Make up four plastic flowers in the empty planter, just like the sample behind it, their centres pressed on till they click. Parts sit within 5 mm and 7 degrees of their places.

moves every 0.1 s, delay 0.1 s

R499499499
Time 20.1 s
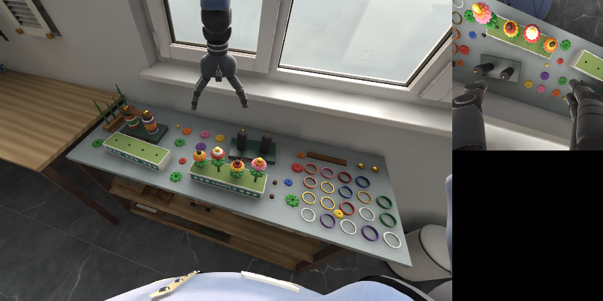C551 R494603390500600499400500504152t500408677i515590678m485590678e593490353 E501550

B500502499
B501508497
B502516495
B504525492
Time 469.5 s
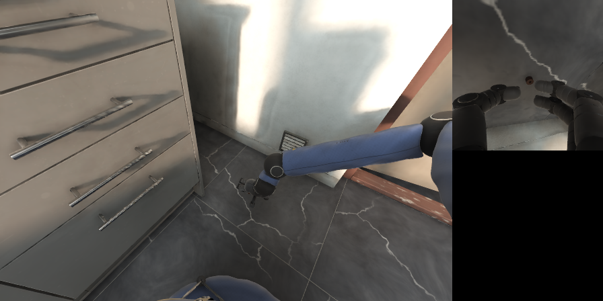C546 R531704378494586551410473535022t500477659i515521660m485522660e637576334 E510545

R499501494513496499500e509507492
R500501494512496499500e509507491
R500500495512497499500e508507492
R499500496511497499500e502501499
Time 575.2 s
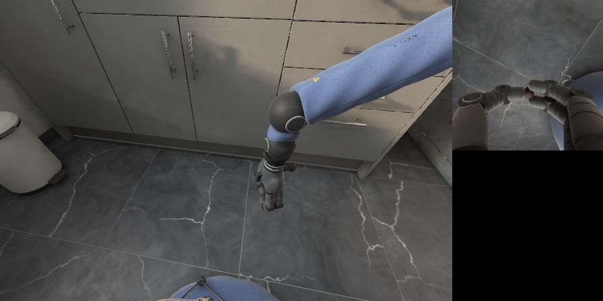C546 R533648336500600500524500403005t500484658i515511660m485513660e622501335 E510545

R499498500500499500500i500497499 B493510517
B490514524
B488518531
B485522537
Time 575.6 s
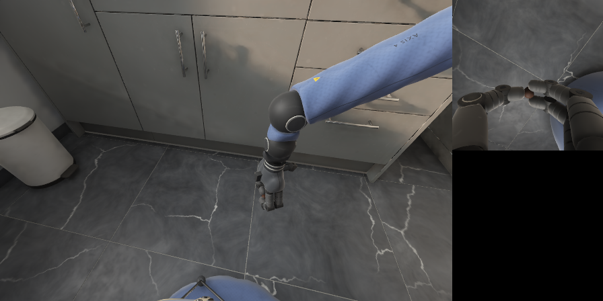C546 R533648336499600500525500403005t500484658i515510660m485513660e620500335 E510545

B482526544
R500499499 B479530551
B476533557
B474535562
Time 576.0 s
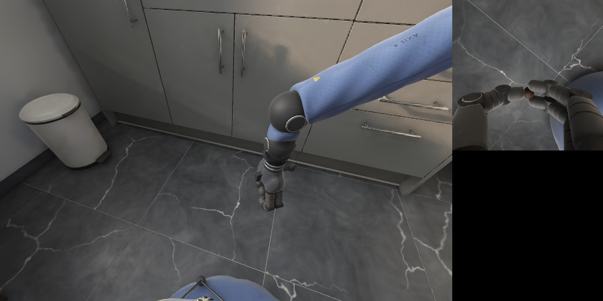C546 R533648336499600500525500403005t500484658i515510660m485513660e623500334 E510545

B471538567
B470540570
B467543575
B466544578
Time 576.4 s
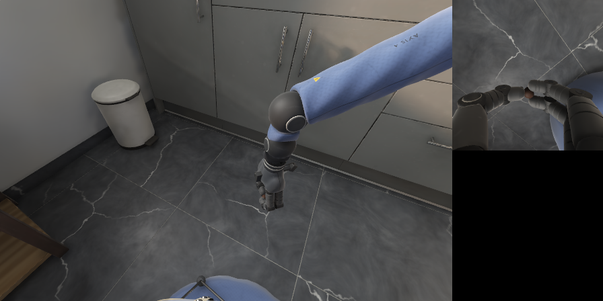C546 R533648336499600500525500403005t500484658i515510660m485513660e617500336 E510545

B464547582
B464547584
B462549587
B461549588
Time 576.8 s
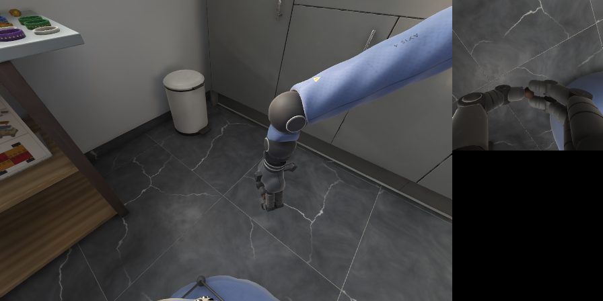C546 R533648336499600500525500403005t500484658i515510660m485513660e616500337 E510545

B461550588
B461550589
B461550589
B462549587
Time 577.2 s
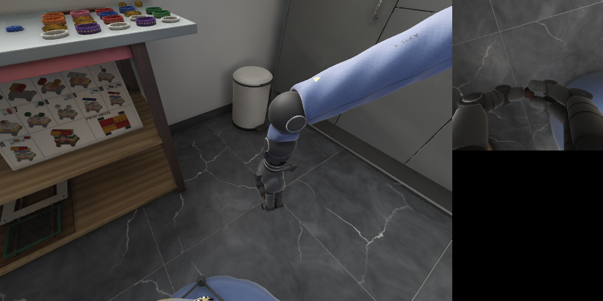C546 R533648336500600500525500403005t500484658i515510660m485513660e616500337 E510545

B463548586
B464547583
B465545580
B467543575
